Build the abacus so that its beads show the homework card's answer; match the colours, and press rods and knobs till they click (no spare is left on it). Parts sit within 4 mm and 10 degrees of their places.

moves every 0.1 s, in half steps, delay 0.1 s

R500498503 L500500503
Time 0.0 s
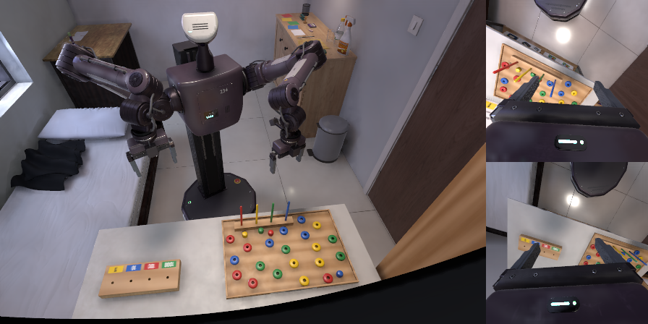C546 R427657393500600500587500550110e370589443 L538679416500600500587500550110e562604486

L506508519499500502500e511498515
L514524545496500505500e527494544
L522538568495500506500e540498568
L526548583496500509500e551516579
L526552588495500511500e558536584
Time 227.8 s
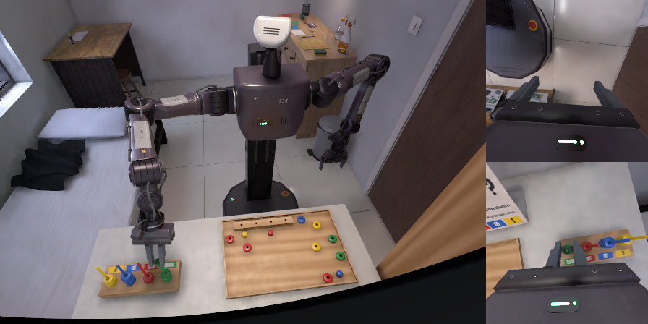C546 R432696329500587450400500500022e409629433 L620769497500600500599500512110e646634526

R500494503
hold
hold
R503494502498500499514
hold
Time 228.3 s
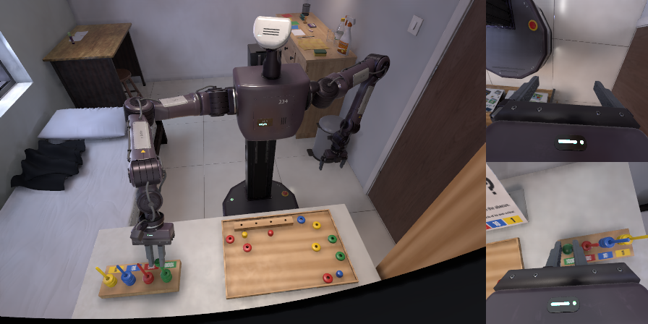C546 R432696329500587451400500500022e409629434 L620769496500600500599500513110e646633526

hold
hold
R500494503500500500500
hold
R500496503
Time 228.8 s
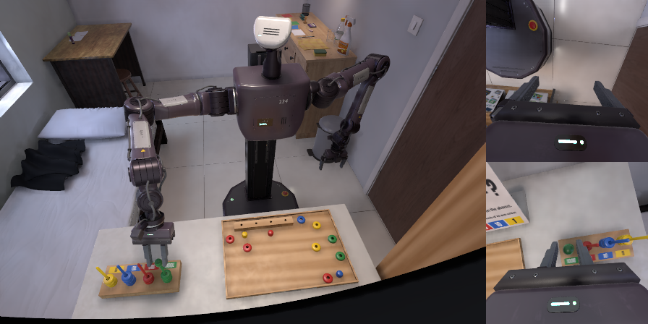C546 R433695329500587450400500500036e409629434 L620769497500600500599500513110e646633526

R508476506
R519452511
R542452523500498500500
R565466532
R581490541500498500500e504490498
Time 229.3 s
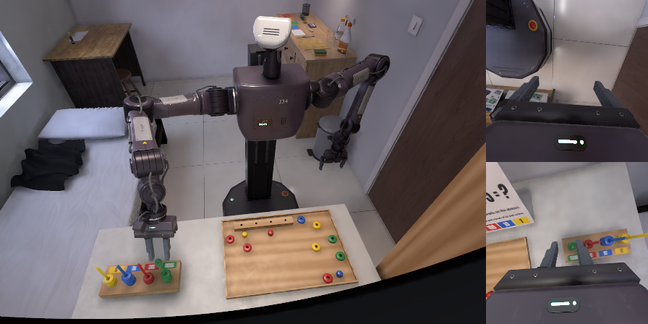C546 R439687332501587450400500499036e409627434 L620769496500600500599500512110e646633526

R590506546500496500500e506490495
R590520546500496500500e511490488
R590526546500496500500
R590528546500496500500
R590528546500496500500
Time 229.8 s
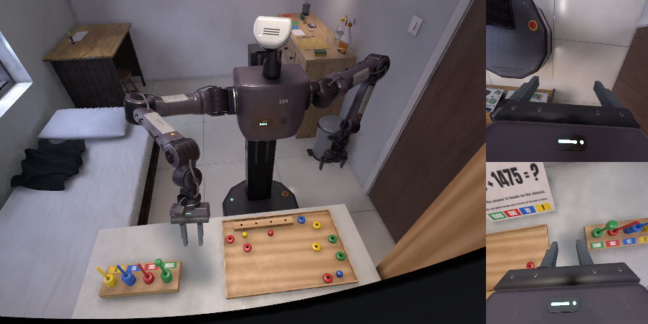C546 R462690343502587450400500496036e411625432 L620769496500600500599500512110e646633526

R592526547
R592526547501496498500e538484461
R590526546e545482458
R588528546500496500500e553486454
R589528544e560490452
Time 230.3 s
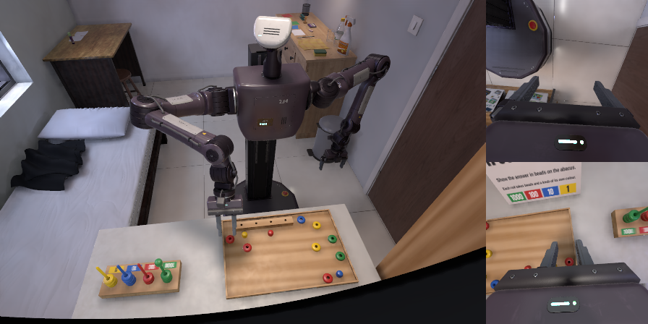C546 R489699357503587450400500493036e423621420 L621769496500600500599500513110e646633526

R590528546500496500500e568492450
R589530544500496500500e575496451
R586536545500496500500e581502453
R581548541e584510455
R572558537498498499500e581522460
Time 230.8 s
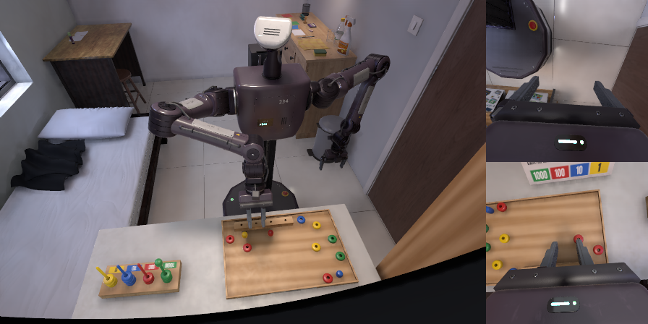C546 R512707368505587450401499490036e440620409 L621769497500600500599500512110e646633526

R549564528e564528470
R527564517501498498500
R511552508
R502534504
R499516502
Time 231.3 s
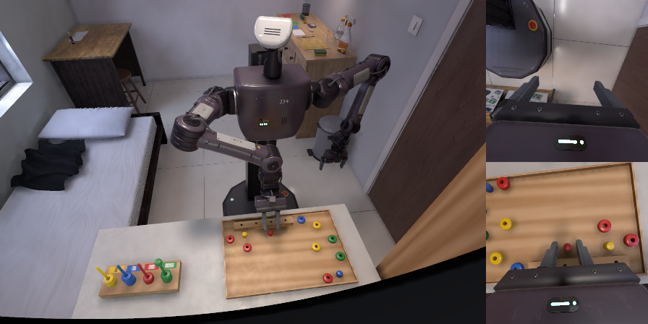C546 R524724374506587451401500489036e456628401 L621769496500600500599500512110e646633526

hold
hold
hold
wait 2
R496498502
hold
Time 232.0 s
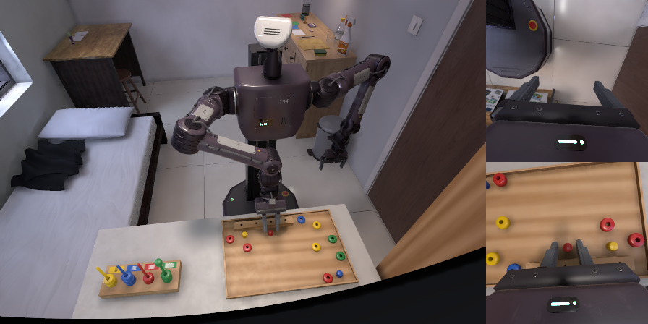C546 R524725374506587450401500488036e456629401 L621769496500600500599500513110e646633526

hold
hold
R498518503
R498538503
R498538503
R499528502
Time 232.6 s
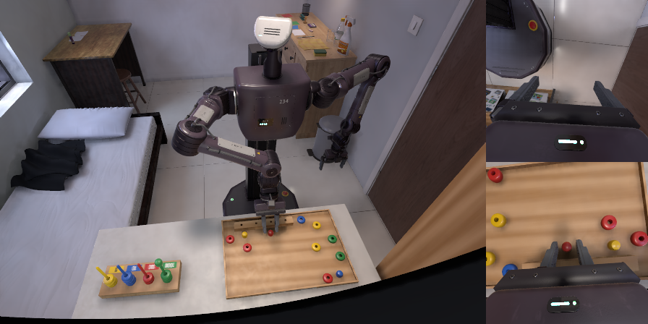C546 R524731374506587451401500489036e457632400 L621769497500600500599500512110e646633526

R499514502
hold
hold
R499498502499500502464
hold
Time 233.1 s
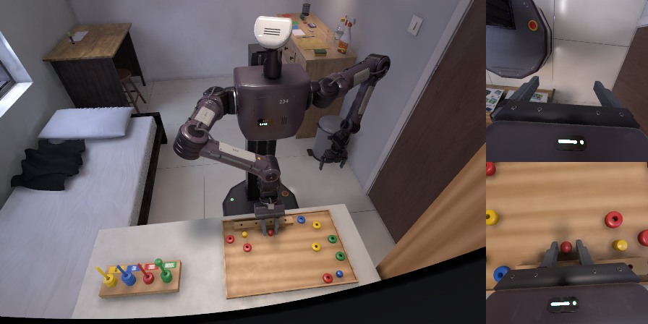C546 R524734375506587450401500488036e457634400 L621769497500600500599500512110e646633526

hold
hold
hold
hold
hold
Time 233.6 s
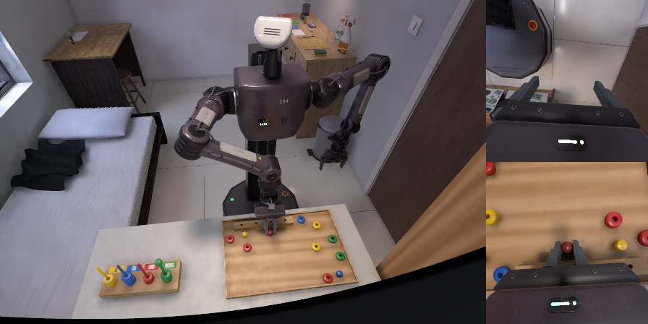C546 R524734375505586450401499488022e458634400 L621769496500600500599500512110e646633526

hold
R496494502
R490468497
R479440492
R457426484e442454525
R437424474e425456535
R426430469e415468542
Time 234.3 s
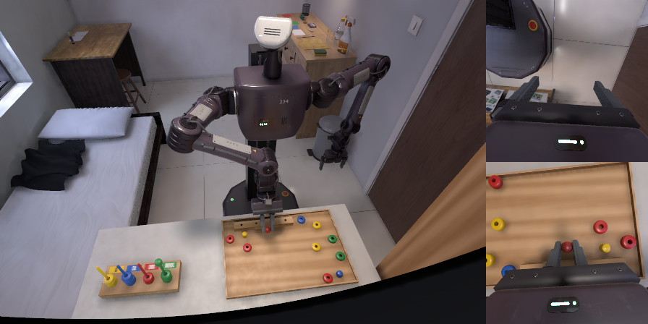C546 R517720372505586450401499488022e445625405 L621770496500600500599500512110e646633526

R420438464e416478548
R417446462500502500500e417484553
R412450461e423494555
R412452461e427502556
R410456460e436508555
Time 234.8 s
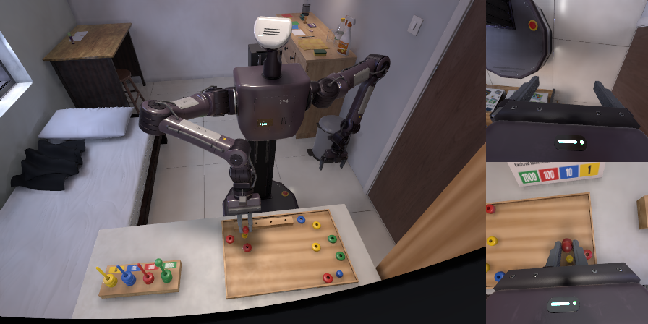C546 R497706362505587450401500489022e427621417 L621769496500600500599500512110e646633526

R408458460e444510553
R408460460500502500500e455508549
R409462459
R409462459
R408462460
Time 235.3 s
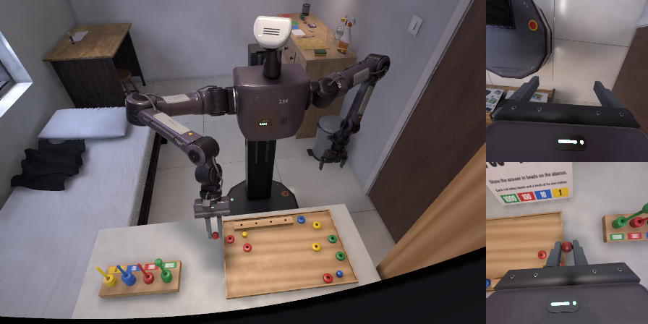C546 R470694349505587450401500490022e410625433 L620769497500600500599500513110e646633526

R408462460
R408462460
R406466459e495498511
R404470458500502500500e499494504
R407474458e503492500
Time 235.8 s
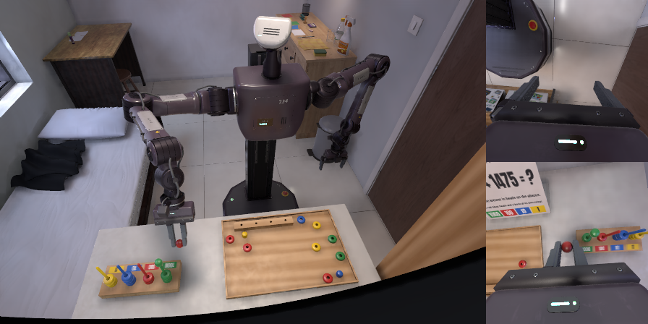C546 R447685339505587450401500490022e407626437 L620769496500600500599500513110e646633526

R406484459499502502500
R407492458
R421514465
R440532477
R465534487
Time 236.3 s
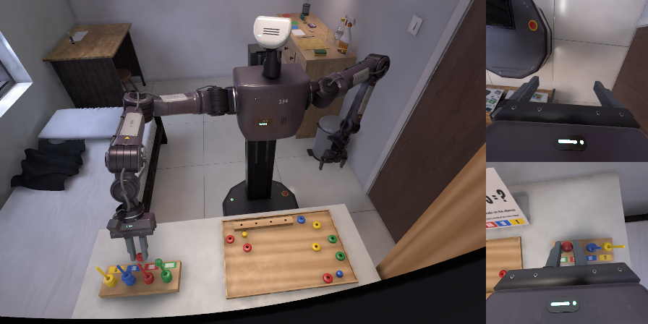C546 R422683327505587450400500491022e409626435 L620769496500600500599500512110e646633526

R488528496
R499520502
R502512501
R500510503
R500510503
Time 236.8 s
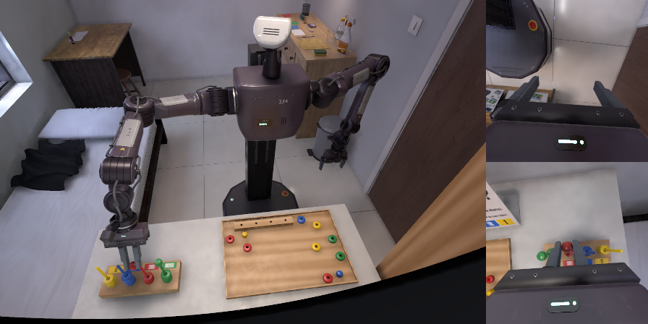C546 R417690325504587450400500491022e409628434 L620769496500600500599500512110e646633526

hold
hold
hold
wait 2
R503498502
hold
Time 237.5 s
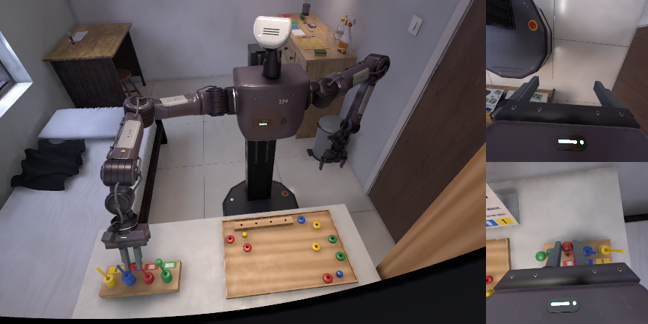C546 R417692325504587450400500491022e409629434 L620769496500600500599500513110e646633526

hold
hold
R498502516
R497506528
R496510522
R499514512
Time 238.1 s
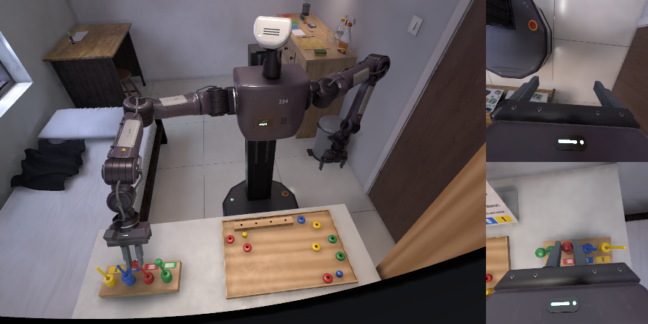C546 R417693328504586450400500491022e406630437 L620769496500600500599500512110e646633526

R501516506
R499514502
hold
hold
R500498503
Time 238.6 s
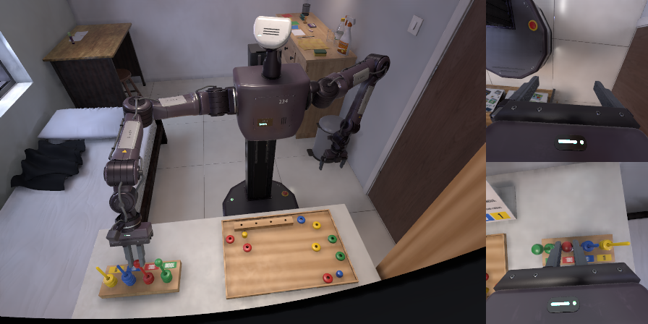C546 R417696329504587450400500491022e406631437 L620769496500600500599500512110e646633526

hold
R502500501
R502506501
R500512500
R500512500
R500516500
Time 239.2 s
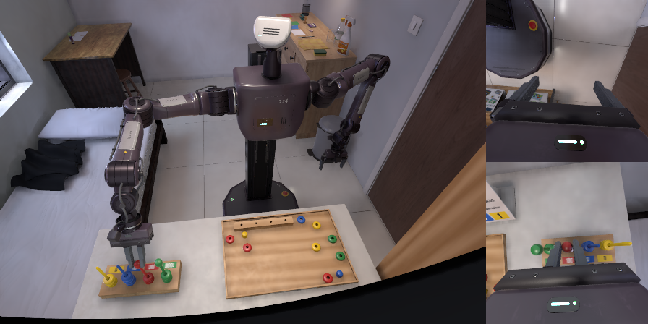C546 R417697329504586450400500491022e406632437 L620769497500600500599500512110e646633526

hold
hold
hold
R499508502
R499504502
R500498503
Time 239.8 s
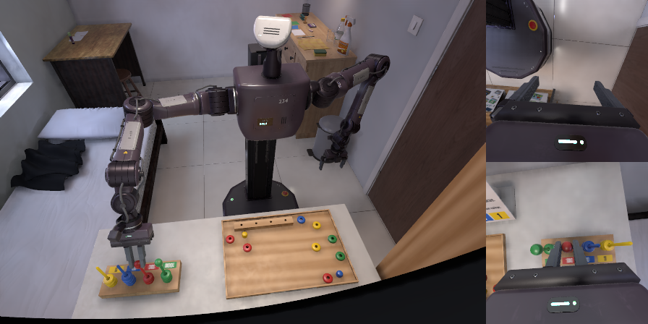C546 R417698329504586450400500491022e406632437 L620769497500600500599500512110e646634526

R502494504
R500492503
hold
hold
hold
R502492504498500499515
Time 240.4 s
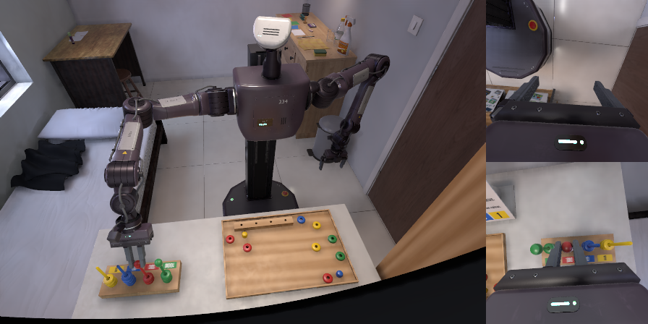C546 R417698329504587450400500491022e406632437 L620769496500600500599500513110e646633526

R502492504498500499514
hold
R502494501
hold
R500502503
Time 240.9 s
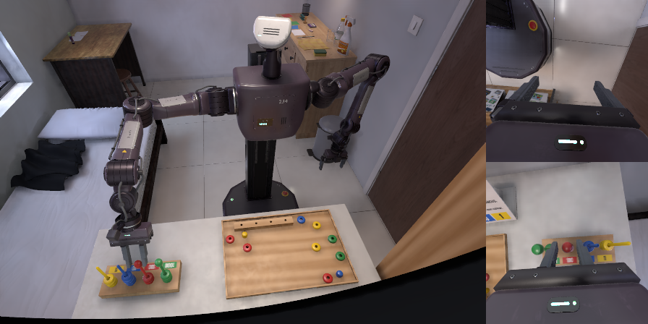C546 R417697329505586450400500491036e406632438 L620769497500600500599500513110e646633526

R500496503
R508470503
R519444504500498500500
R545438503500494500500
R569446503500492500500
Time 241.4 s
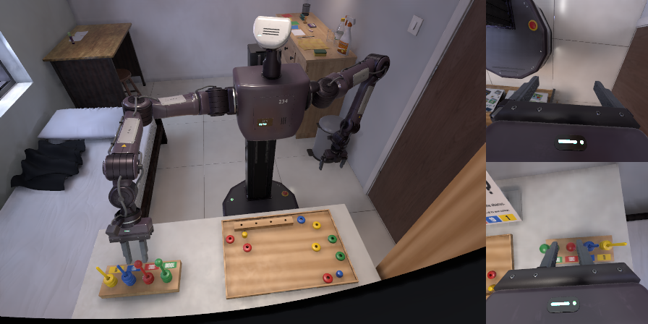C546 R422687329506586450401500489036e407629437 L620769496500600500599500512110e646633526

R591468504502490501500
R603490505502488501500e518482478
R605506505500486500500e519484477
R608512504498486499500e520488475
R607518506500486500500
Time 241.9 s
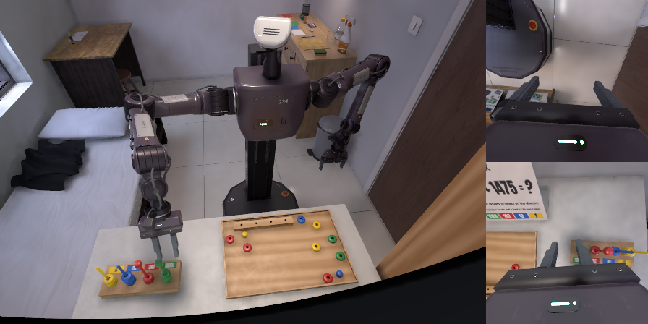C546 R450685330511586451403500478036e411625432 L620769496500600500599500512110e646633526

R605516505500486500500
R605516505500486500500
R607516506500486497500
R607518506500486497500
R605516505500486500500e548488458
